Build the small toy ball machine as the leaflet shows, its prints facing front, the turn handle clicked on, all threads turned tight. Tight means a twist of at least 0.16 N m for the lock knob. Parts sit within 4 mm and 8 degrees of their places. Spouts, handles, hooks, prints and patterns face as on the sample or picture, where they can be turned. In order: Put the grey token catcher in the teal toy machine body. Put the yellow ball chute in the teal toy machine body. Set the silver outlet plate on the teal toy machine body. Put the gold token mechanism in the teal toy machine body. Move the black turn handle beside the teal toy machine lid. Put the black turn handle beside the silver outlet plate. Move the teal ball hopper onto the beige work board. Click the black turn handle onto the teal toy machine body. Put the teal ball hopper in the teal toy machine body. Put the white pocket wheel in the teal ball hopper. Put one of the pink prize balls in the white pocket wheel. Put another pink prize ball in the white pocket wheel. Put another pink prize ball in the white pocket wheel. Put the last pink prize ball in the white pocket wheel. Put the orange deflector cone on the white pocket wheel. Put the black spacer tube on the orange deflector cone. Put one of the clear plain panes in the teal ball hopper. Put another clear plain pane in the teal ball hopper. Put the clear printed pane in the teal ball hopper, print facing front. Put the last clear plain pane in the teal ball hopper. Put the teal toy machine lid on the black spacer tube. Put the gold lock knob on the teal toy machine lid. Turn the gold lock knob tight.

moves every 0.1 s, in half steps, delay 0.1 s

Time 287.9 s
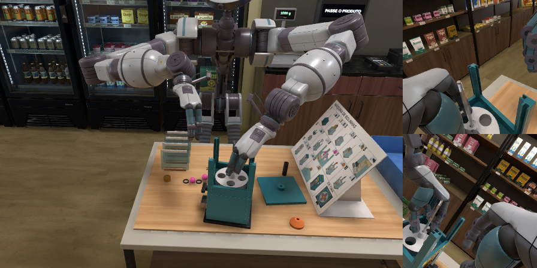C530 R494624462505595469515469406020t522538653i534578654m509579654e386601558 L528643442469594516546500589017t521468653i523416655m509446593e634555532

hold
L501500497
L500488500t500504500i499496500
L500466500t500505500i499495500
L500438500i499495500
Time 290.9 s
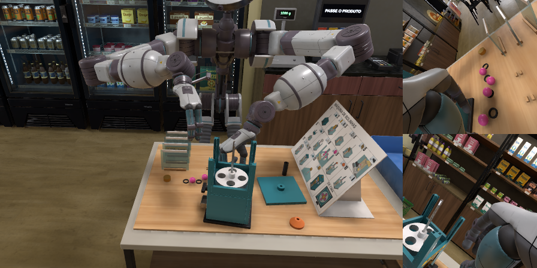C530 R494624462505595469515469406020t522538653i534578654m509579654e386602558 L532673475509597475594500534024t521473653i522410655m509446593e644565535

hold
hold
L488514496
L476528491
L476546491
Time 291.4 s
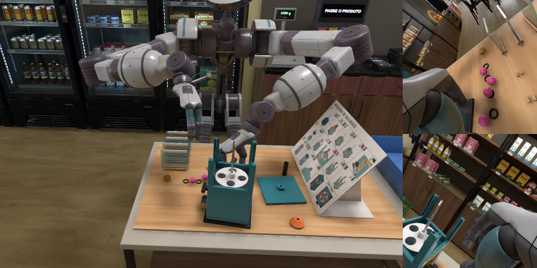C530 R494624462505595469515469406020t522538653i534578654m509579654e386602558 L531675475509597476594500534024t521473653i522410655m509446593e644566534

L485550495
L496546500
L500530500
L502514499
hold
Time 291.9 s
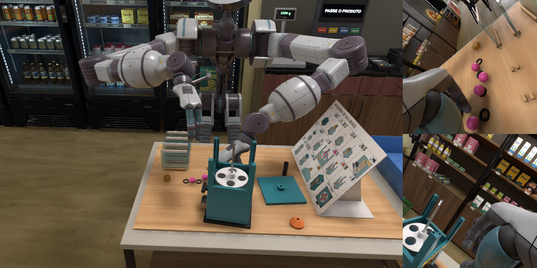C530 R494624462505595469515469406020t522538653i534578654m509579654e386602558 L528685474509597476594500534024t521473653i522410655m509446593e640575530

hold
hold
Lt500497500i500502500
Lt501494500i501505500
hold
Lt500495500i500505500
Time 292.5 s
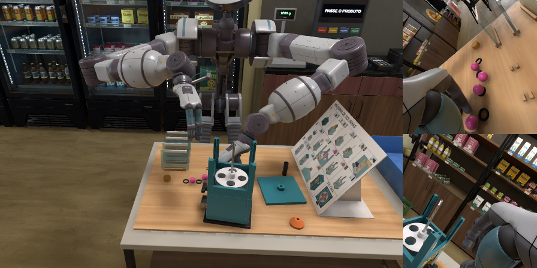C530 R494625462505595469515469406020t522538653i534578654m509579654e386602558 L528685474509597476594500534021t521471653i522412655m509446593e641576530

Lt500496500i500504500
Li500504500
Lt500497500i501505500
Lt500496500i501505500
Lt500496500i501505500
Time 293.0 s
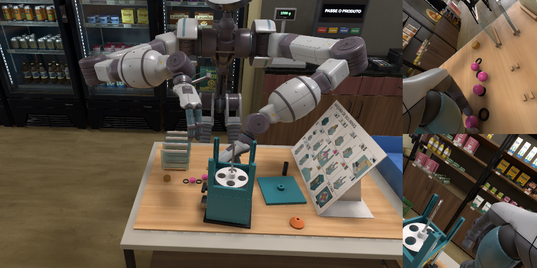C530 R494625462505595469515469406020t522538653i534578654m509579654e386602558 L528685474509597476594500534012t522465653i523419655m509446593e641576530

Lt500499500i500501500
Lt500496499i500504499m500500499
Lt501493498i501508498m500500496
Lt501491497i501509497
Lt501490497i502510497m500500496
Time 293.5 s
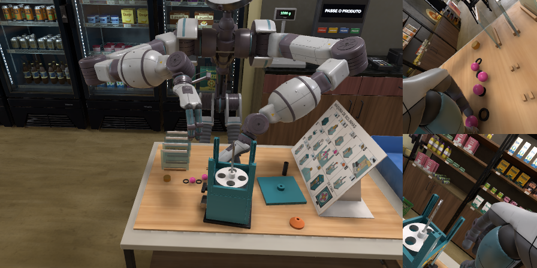C530 R494625462505595469515469406020t522538653i534578654m509579654e386602558 L528685474509597476594500534009t522463653i523421655m509446591e641576530

Lm500500496
Li501509498m500500496
Lm500500496
hold
Lm500500496
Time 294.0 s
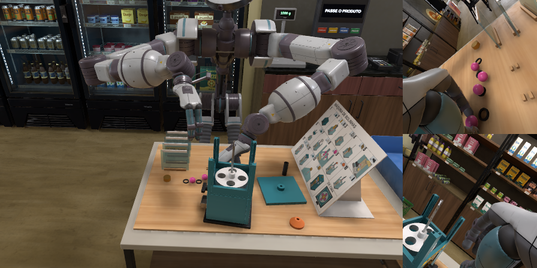C530 R494624462505595469515469406020t522538653i534578654m509579654e386602558 L528685474509597476594500534008t522462653i523422655m509446585e641576530

L500498500
L500484500m500500496e493478500
L500466500e495464503
L498440501m500499498
L499424503502498499500
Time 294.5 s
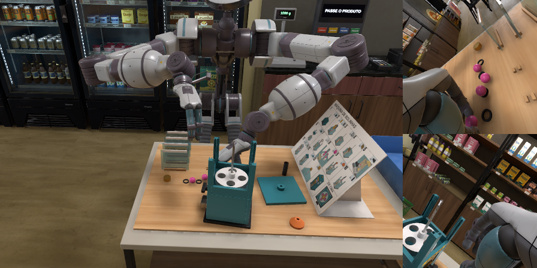C530 R494624462505595469515469406020t522538653i534578654m509579654e386601558 L528681473509596475594500534008t522462653i523422655m509446580e640572531

L500404500503496501500
L501392497503494501500e505424523
L500386496e504422526
L497386495502496499500e501428525
L499388491502494499500e501436525
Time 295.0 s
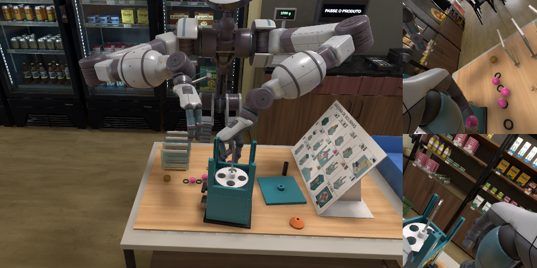C530 R494624462505595469515469406020t522538653i534578654m509579654e386601558 L528654473509597477593500537008t522462653i523422655m509445579e642552537

L500396488502494499500e502450522
L499398479500496500500e501456521
L499404468500496500500e497466514
L500426442502494499500e485484498
L500462418503494501500e474506481
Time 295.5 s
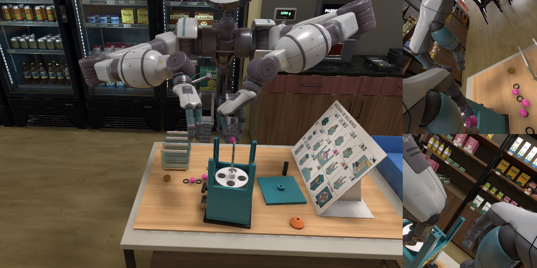C530 R494624462505595469515469406020t522538653i534578654m509579654e386601558 L528629469510597477591500541008t522462653i523422655m509445579e642542542

L500520418
L501564432500496500500
L501588460500494500500e478540471
L500580481e483528480
L501562497e489522486
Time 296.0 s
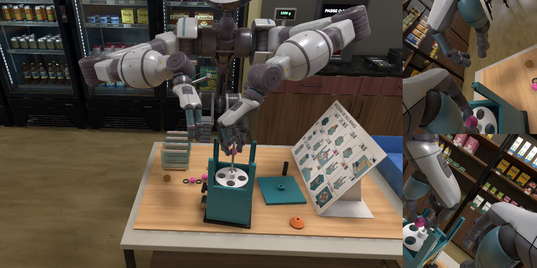C530 R494625461505595470515469406020t522538653i534578654m509579654e386601558 L528637452511597481589499545008t522462653i523422655m509445579e635551534

L498542501498498501500e493510492
L500524500e494508494
L500510500
hold
hold
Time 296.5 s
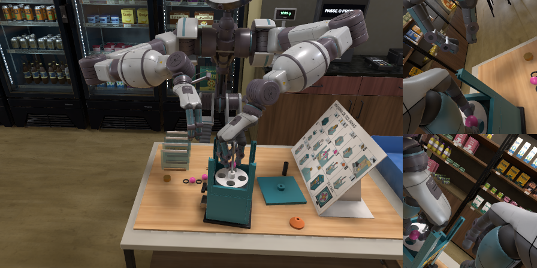C530 R494625462505595470515469406020t522538653i534578654m509579654e386601558 L528645451511597480589500546008t522462653i523422655m509445579e634553533

L500506500
L501512497
L500518496
L501516497
L500512500
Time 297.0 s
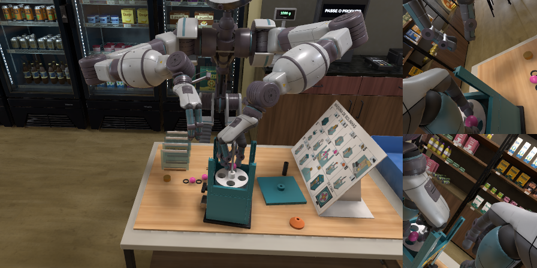C530 R494624462505595469515469406020t522538653i534578654m509579654e386601558 L528647451511597480589500546008t522462653i523422655m509445579e634554532

hold
hold
L500500500
Lt500493499i501508498
Lt500498500i500503500
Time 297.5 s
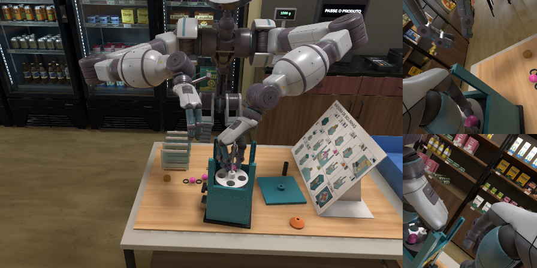C530 R494624462505595469515469406020t522538653i534578654m509579654e386601558 L528648451511597480589500546008t522462653i523422655m509445579e634555532

Lt500501500i500499500
hold
Li500499499
Lt500501500i500499500
Lt500503500i499497500
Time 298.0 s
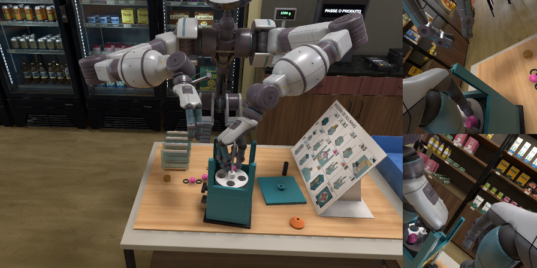C530 R494625462505595469515469406020t522538653i534578654m509579654e386601558 L528648451511597480589500546011t521464653i523420655m509445579e634555532

Lt500504500i499496500
Lt500502500
Lm500501503
Lm500500507
Lm500502509
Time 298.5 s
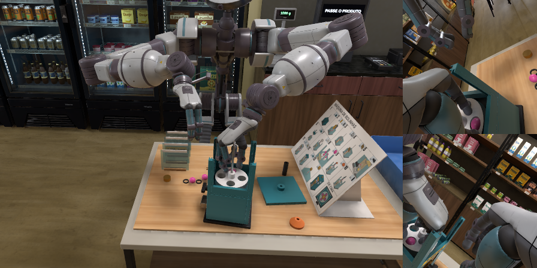C530 R494624462505595469515469406020t522538653i534578654m509579654e386601558 L528648451511597480589500546016t521467653i523416655m509445580e634555532

L500498500t500501500m500501509
L500490500m500500506
L500478500m499499504
L500466500e503478510
L500460500m500500502
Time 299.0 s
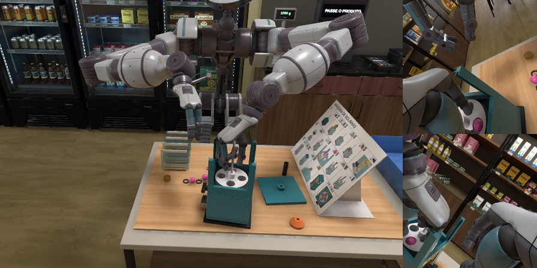C530 R494625462505595469515469406020t522538653i534578654m509579654e386601558 L528645451511597480589500546017t521468653i523416655m508446591e634553533

L498472501
hold
hold
hold
hold
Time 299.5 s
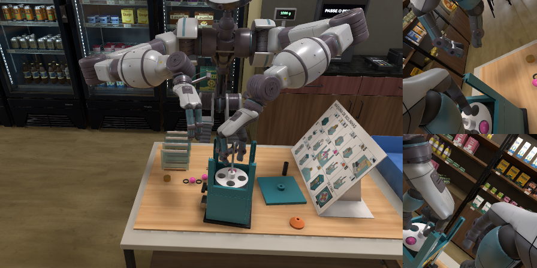C530 R494625462505595469515469406020t522538653i534578654m509579654e386601558 L528641451511597480589500546016t521468653i523416655m509446592e634551533

hold
R492486495 L500478500500498500500t500504500i499496500
R482472490 L501456502501494502500t500506500i499495500
R473456483 L497434507504492502500e504470514
R472452484 L493428519507492503500e500462516
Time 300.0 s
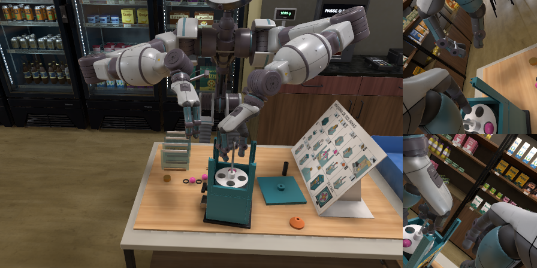C530 R491620460505595470515469406020t522538653i534578654m509579654e385599558 L528634452510598481587500549024t521473653i522411655m509446593e635548535

R471450483 L484422535507490503500i500499500
R472456484 L477430558507488503500
R479466489 L470456577507488503500e498444527
R485474490 L466484586505488504500
R492486495 L467524584507488503500e499488505
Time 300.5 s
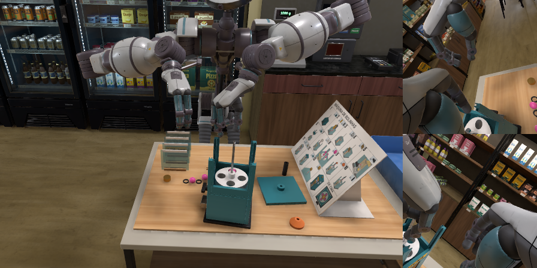C530 R485610457505595470515469406020t522538653i534578654m509579654e384595560 L523620465509599487582500557025t521474653i522411655m509446593e635537540

L471556572508488505500e504526488
L480586552508488505500
L487594533506488506500
L491602524506488506500e491546473
L493602519506488506500e492554472
